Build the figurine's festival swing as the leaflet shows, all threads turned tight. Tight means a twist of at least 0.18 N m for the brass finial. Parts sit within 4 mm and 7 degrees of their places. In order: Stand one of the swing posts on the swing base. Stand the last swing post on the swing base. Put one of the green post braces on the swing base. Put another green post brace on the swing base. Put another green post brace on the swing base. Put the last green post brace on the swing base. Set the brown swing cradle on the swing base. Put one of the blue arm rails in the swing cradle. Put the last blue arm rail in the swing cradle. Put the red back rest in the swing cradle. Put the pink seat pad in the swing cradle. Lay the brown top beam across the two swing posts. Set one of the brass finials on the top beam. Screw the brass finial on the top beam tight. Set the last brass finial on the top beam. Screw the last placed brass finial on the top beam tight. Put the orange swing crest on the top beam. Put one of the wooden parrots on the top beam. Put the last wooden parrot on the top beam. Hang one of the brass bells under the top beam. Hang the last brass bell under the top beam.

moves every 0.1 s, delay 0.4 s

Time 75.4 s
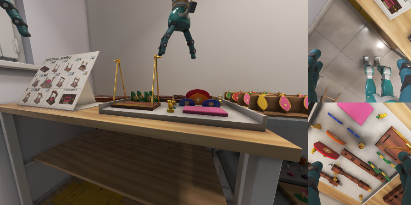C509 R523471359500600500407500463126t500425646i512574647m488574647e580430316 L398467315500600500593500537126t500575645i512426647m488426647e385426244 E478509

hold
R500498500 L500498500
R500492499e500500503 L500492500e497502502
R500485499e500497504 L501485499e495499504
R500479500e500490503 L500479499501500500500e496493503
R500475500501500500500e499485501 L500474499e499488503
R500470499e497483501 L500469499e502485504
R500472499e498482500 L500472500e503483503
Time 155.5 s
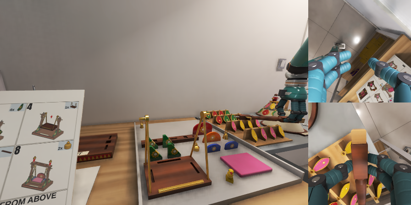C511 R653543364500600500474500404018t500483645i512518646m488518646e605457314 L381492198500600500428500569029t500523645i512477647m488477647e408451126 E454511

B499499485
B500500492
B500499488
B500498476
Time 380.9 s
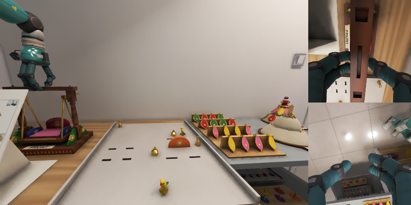C511 R615492198500600500400500509029t500476645i512523646m488523647e565415145 L382507358499600499495501600026t500521645i512478646m488478646e379437285 E546511

L500499500i500497500
Lt500503500m500499500
Lt500501501
Lt500501501
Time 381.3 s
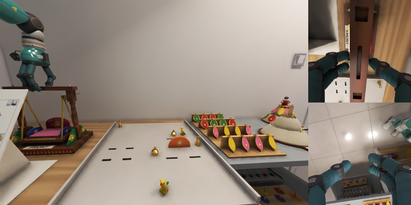C511 R615492198500600500400500509029t500476645i512523646m488523647e565415145 L382508358499600499495501600036t500526645i512474646m488473646e379437285 E546511

hold
L500495500
L501485500
L509478498500502500500
L523478495500507500500
L538481493500512500500t500497499i500501500m500501500
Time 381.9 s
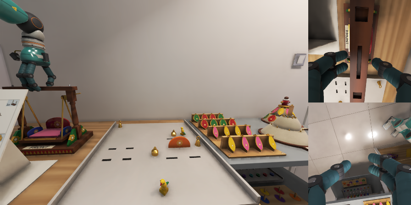C511 R615492198500600500400500509029t500476645i512523646m488523647e565415145 L382508358499600499495501600041t500530646i512471646m488472646e379437285 E546511

L549484491500515500500t500489497i500508499m500507499e500499499
L555486490500517500500t500497499i500502500m500501500
L556486489500518499500t500489497i500509498m500509498
L555487489499517499500t500503502i500499501m500499501
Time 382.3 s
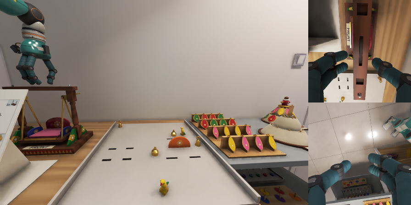C511 R615492198500600500400500509029t500476645i512523646m488523647e565415145 L386500357499600499499501600041t500530646i512471646m488472646e379435283 E546511

L556487489499517499500t500495500i500504500m500504500
L556489489500518499500t500505502i500497501m500497501
L556493489500518499500t500504501
L555504490500519499500e510515531
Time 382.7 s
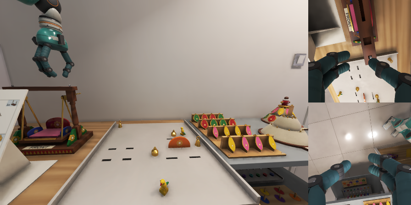C511 R615492198500600500400500509029t500476645i512523646m488523647e565415145 L408493353499600500523500597030t500523644i512476646m488476646e380435284 E546511

L552518491500519499500
L547530491500519499500
L542538492500518500500
L538543492500518500500
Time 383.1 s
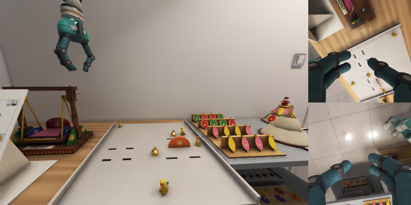C511 R615492198500600500400500509029t500476645i512523646m488523647e565415145 L432489348499600500547500588030t500524645i512477646m488476646e383437293 E546511

L538544493500517499500
L537544493500517499500
L537544493500517500500
L537544492500517500500
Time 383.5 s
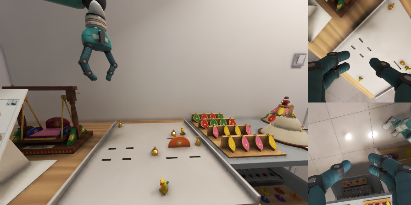C511 R615492198500600500400500509029t500476645i512523646m488523647e565415144 L453500344499600501570500571034t500526645i512475646m488475646e389444306 E546511

L538544492500517499500
L538543493500517499500
L537543493501517500500e533535521
L536543493501517500500e534533517
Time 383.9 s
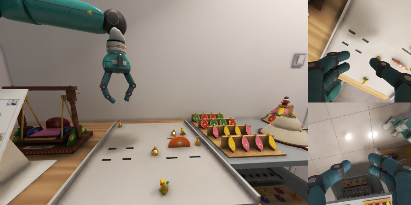C511 R615492198500600500400500509029t500476645i512523646m488523647e565415144 L469519341500600501586500551034t500526645i512475646m488475646e397455320 E546511

L535541493500516499500
L529534494500514499500
L520524496501510500500
L512513498501506500500
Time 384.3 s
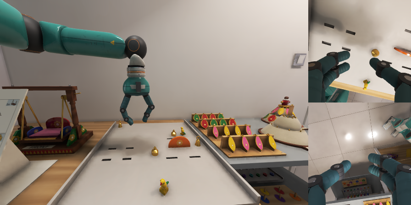C511 R615492198500600500400500509029t500476645i512523646m488523647e565415144 L485537338500600501596500528034t500526645i512475646m488475646e411471331 E546511

L505505499
hold
hold
hold
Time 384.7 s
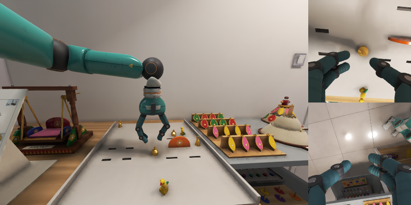C511 R615492198500600500400500509029t500476645i512523646m488523647e565415144 L498552336500600501600500508034t500526645i512475646m488475646e423483335 E546511

L501509500499499499500
L503519500
L502523500499500500500
L501522500
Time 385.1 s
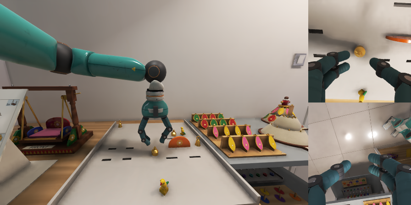C511 R615492198500600500400500509029t500476645i512523646m488523647e565415144 L499553335501600501600499506034t500526645i512475646m488475646e424485335 E546511

L500518501
L500513500
L500506500
L500502500
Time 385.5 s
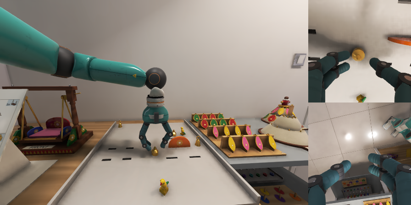C511 R615492198500600500400500509029t500476645i512523646m488523647e565415144 L500560335501600500600499506034t500526645i512475646m488475646e425488335 E546511

hold
Lm500500501
hold
hold
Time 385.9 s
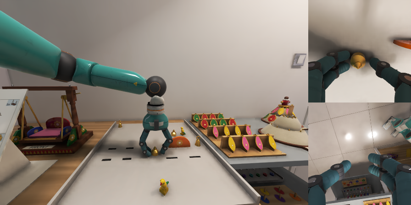C511 R615492198500600500400500509029t500476645i512523646m488523647e565415145 L500565336501600500600499506034t500526645i512475646m488475646e426491335 E546511

L500501500t500496500i500503501m500503501
Lt500495500i500509500m500504500
Lt500495500i500505500m500505500
Lt500495500i500505500m500506500
Lt500495500i500504500
Lm500505500
Lt500498499i500502499m500502499
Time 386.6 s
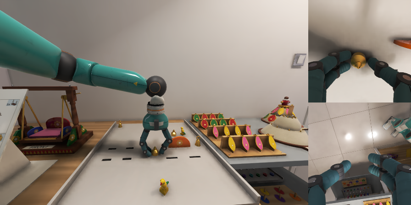C511 R615492198500600500400500509029t500476645i512523646m488523647e565415145 L500565335501600500600499506027t500522645i512479647m488477647e426491335 E546511

Lt500493497i500506498m500505498
Lt500487495i500511497m500508497
Lt500486494i500512496m500509496
Li500513496m500510497
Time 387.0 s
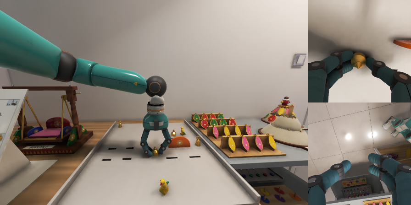C511 R615492198500600500400500509029t500476645i512523646m488523647e565415145 L500565336501600500600499506020t500519646i512481647m488482647e426491335 E546511

hold
hold
Lt500488495
hold
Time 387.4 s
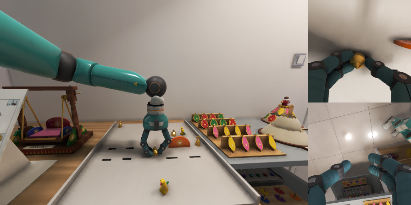C511 R615492198500600500400500509029t500476645i512523646m488523647e565415145 L500565335501600500600499506017t500516644i512482646m488483646e426491335 E546511

hold
L500493500
L499486500500499499500
L493480501500493500500
L485477502499485500500
L474471504500475500500
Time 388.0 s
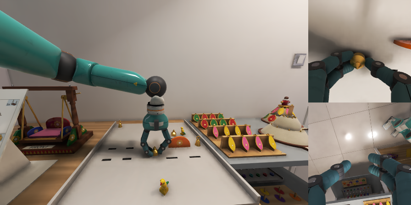C511 R615492198500600500400500509029t500476645i512523646m488523647e565415145 L500565335501600500600499506017t500516644i512482646m488483646e426491335 E546511

L466467505500468500500
L461464505499464500500
L460463505499462500500
L460462505500462500500
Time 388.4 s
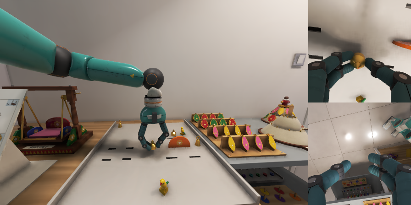C511 R615492198500600500400500509029t500476645i512523646m488523647e565415144 L497557336501600500599499517017t500516644i512482646m488483646e422486334 E546511

L461462505500462501500
L460462505499462501500
L460463506499462500500
L460462506500462500500
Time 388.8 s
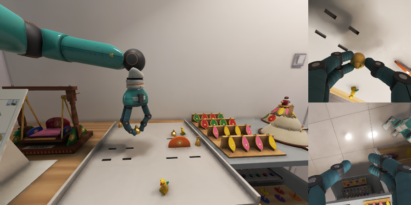C511 R615492198500600500400500509029t500476645i512523646m488523647e565415144 L481542338502600500577498563017t500516644i512482646m488483646e406471329 E546511

L460462506499462500500e480465462
L460463506499462500500
L460463506500462500500
L460463505500462501500
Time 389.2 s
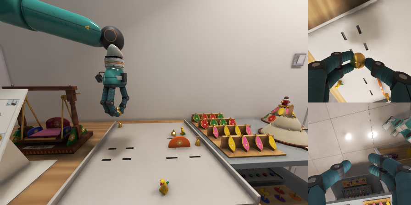C511 R615492198500600500400500509029t500476645i512523646m488523647e565415144 L464526340501600501531499595017t500516644i512482646m488483646e394452315 E546511

L460463506499462501500
L457466506499461500500
L454471507500460500500e493490472
L451478507500460501500e491498477
